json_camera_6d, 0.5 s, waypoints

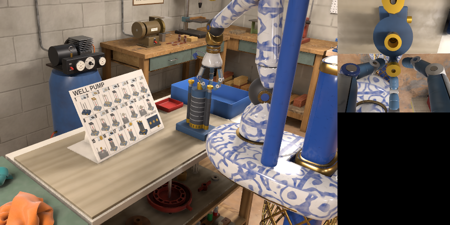R 180 -117 1488, -4 92 40, 95 -10 31, 36, tips 0 -26 146, 23 12 146, -22 14 147. Base. Camera 737, 4 -92 -40
{"arm": {"position": [0.180, -0.117, 1.488], "rotation": [-0.321, -0.390, 0.863, 0.946, -0.096, 0.309], "gripper": 0.036, "thumb": [0.000, -0.026, 0.146], "index": [0.023, 0.012, 0.146], "middle": [-0.022, 0.014, 0.147]}, "base": [0.000, 0.000, 0.000]}

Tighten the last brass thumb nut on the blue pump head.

{"arm": {"position": [0.183, -0.174, 1.464], "rotation": [-0.321, -0.390, 0.863, 0.946, -0.096, 0.309], "gripper": 0.067, "thumb": [0.000, -0.044, 0.146], "index": [0.038, 0.022, 0.146], "middle": [-0.038, 0.021, 0.147]}, "base": [0.000, 0.000, 0.000]}
